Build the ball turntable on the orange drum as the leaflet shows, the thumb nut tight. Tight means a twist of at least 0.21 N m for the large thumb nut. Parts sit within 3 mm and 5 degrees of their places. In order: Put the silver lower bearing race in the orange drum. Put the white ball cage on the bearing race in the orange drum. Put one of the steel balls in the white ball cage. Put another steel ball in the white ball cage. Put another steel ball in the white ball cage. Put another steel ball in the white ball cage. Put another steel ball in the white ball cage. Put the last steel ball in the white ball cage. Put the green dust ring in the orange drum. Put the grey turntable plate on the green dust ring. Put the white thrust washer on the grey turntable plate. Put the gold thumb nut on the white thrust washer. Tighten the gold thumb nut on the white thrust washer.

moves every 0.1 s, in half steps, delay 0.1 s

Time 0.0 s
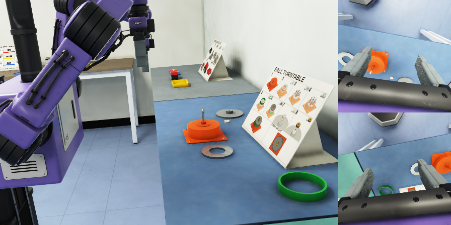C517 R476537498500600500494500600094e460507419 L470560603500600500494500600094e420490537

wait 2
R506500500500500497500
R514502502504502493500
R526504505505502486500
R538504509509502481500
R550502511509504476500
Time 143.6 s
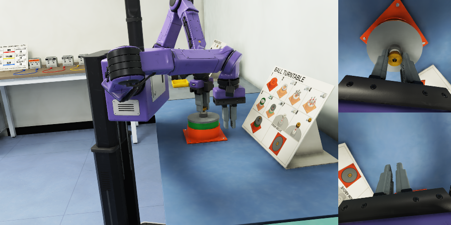C517 R542596508500600499400500494012e468533469 L528603583500600500577500564029e515494646

L499500499500626500500
L500500500500632500500
L500500500500632500500
L500500500500632500500e569554532
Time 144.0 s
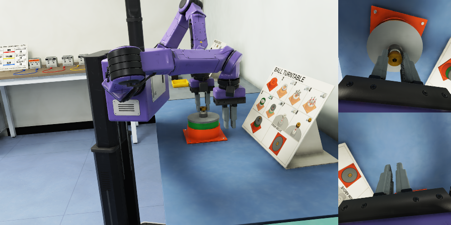C517 R542596509500600499400500494012e468533469 L528603583500600500600500500029e526500652

L500500500500632500500
L500500500500632500500
L500500500500632500500e556562523
L500498500500632500500
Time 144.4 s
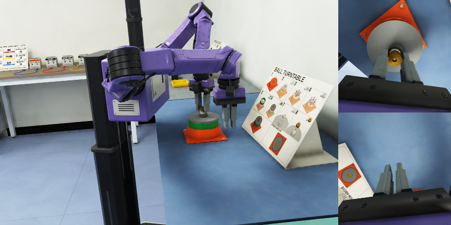C517 R542596508500600499400500494012e468533469 L527603583500600500569500428029e537509657

L500498500500632500500
L500498500500632500500e541562514
L500498500500632500500
L500498500500632500500
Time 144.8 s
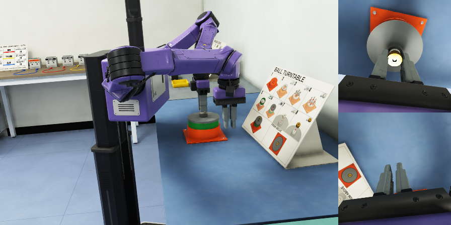C517 R542596508500600499400500494012e468533469 L527603583500600500497500400029e545520660

L500498500499632501500e530562509
L500498500499632501500
L500498500499632501500
L500498500500632500500e523560505
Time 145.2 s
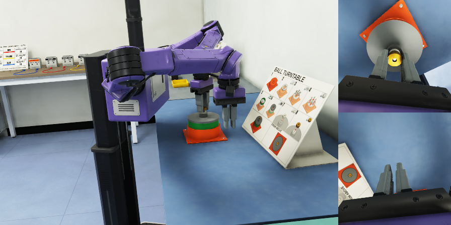C517 R542596508500600499400500494012e468533470 L527603583500600500426500433029e550531662

L500498500500632500500
L500498500500632500500
L500498500500632500500e516560498
L500498500500628500500
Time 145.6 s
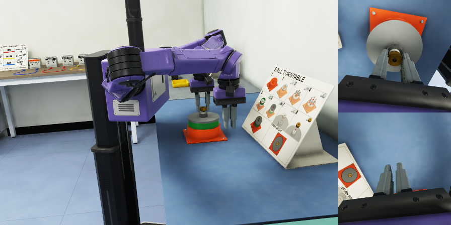C517 R542596508500600499400500494012e468533470 L527603583500600500400500506029e554541662

L500498500499610501500
L500498500499586501500
L500498500499552501500
L500498500500524500500
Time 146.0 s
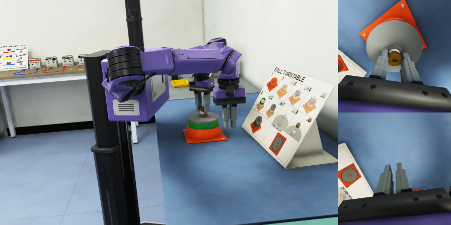C517 R542596508500600499400500494012e468533470 L527603583500600500427500568029e556550662

hold
hold
L500498500500500500514
L500498500500500500509
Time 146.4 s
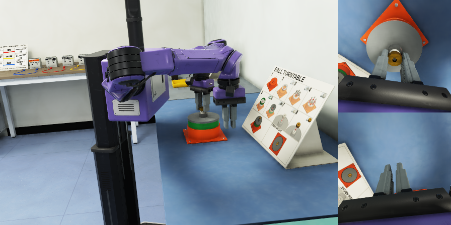C517 R542596508500600499400500494012e468533470 L527603583500600500435500576029e556551662

hold
hold
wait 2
L499502501500496500500
L499502501500476500500e499496499
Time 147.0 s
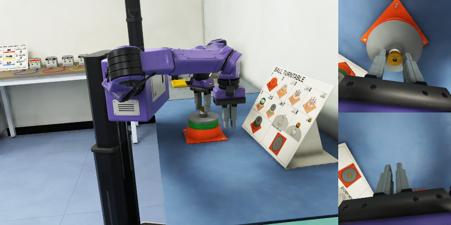C517 R542596508500600499400500494012e468533470 L528603583500600500435500576038e556551662

L500502500500452500500
L500500500500418500500
L499500499500390500500e492450503
L499498499500374500500
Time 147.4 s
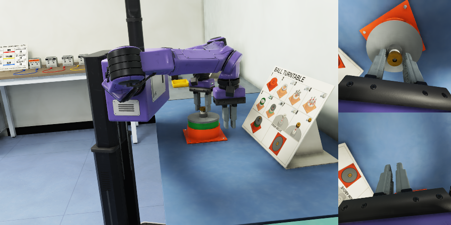C517 R542596508500600499400500494012e468533470 L528603583500600500414500551038e556548662

L500498500500368500500e486446500
L500498500500368500500
L500500500499366501500
L500500500500366500500e480442501
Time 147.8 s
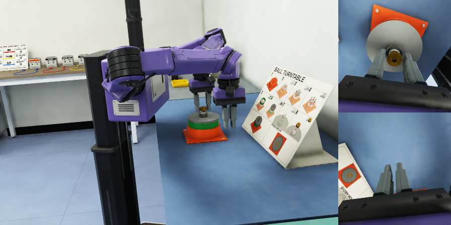C517 R542596508500600499400500494012e468533470 L527603583500600500403500474038e553538662

L500500500500366500500
L499500501500368500500
L500498500500368500500e470440494
L500498500500368500500
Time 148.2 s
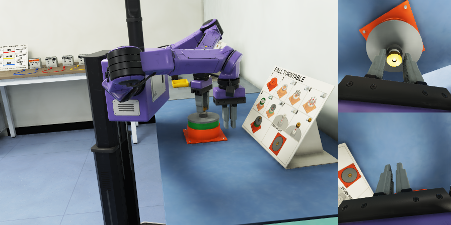C517 R542596508500600499400500494012e468533470 L527603583500600500452500412038e549528662

L500498500500366500500
L500500500500366500500e460440487
L500500500500366500500
L499500501500368500500
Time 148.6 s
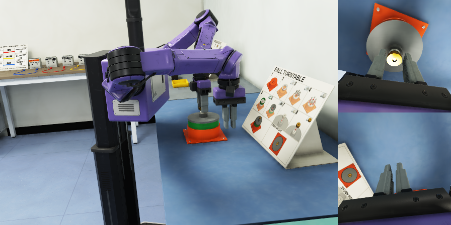C517 R542596508500600499400500494012e468533470 L527603583500600500530500405038e543517660

L500498500500368500500e450444480
L500498500500368500500
L500498500499368501500
L501500501499368501500
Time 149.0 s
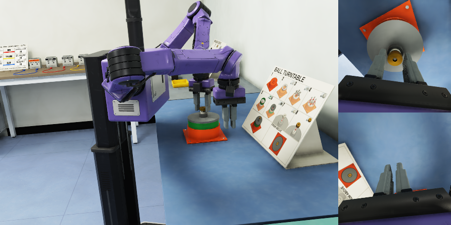C517 R542596508500600499400500494012e468533470 L527603583500600500590500456038e534507656

L500500500499368501500e436452469
L500500500501366501500
L500498500500366500500
L500500500500366500500e428466465
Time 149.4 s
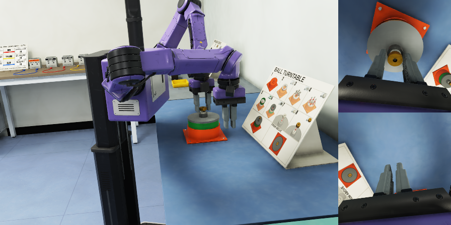C517 R542596508500600499400500494012e468533470 L527603583500600500594500534038e523498651

L500500500500372500500e450480477
L499500501500390500500e480492489
L501500501499416501500
L501500501500450500500
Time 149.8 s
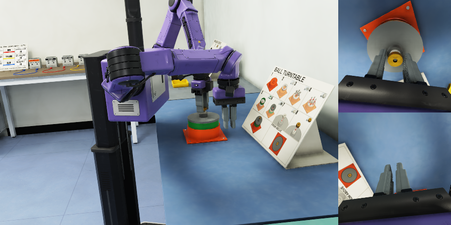C517 R542596508500600499400500494012e468533470 L527603583500600500546500589038e513494646

hold
L499498499500494500500
L500498500500500500487
L500500500
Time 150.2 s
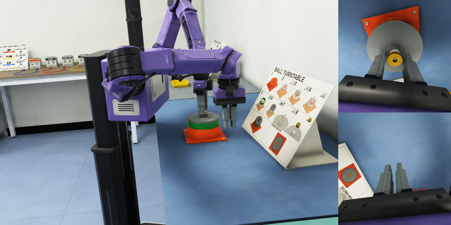C517 R542596508500600499400500494012e468533470 L527603583500600500532500595038e511493645

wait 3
L500500500500500500494
hold
hold
L500500500500524500500e520508511
L500500500500550500500
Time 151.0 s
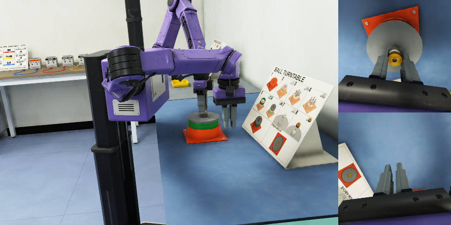C517 R542596508500600499400500494012e468533469 L527603583500600500532500595029e511493645

L500500500500586500500
L500500500500612500500
L500500500500628500500e575540538
L499500499500634500500
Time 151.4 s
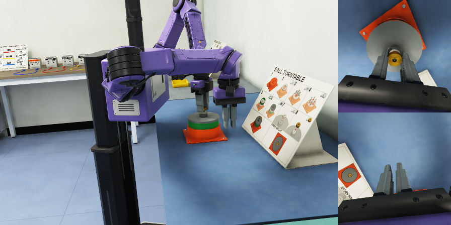C517 R542596508500600499400500494012e468533469 L527603583500600500568500573029e519496649

L499500499500636500500
L499500499500636500500e570556531
L499500499500636500500
L499500499500634500500
